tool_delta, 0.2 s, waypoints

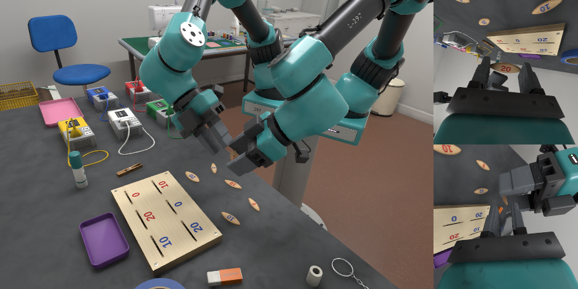R 18 305 496, 62 70 -35, 68 -71 -20, 22. L 57 331 488, -68 72 16, -9 14 -99, 55. Camera 474, 2 53 85, 100 -4 0

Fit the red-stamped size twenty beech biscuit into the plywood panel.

R501500503500500500500 L499496499503499507490
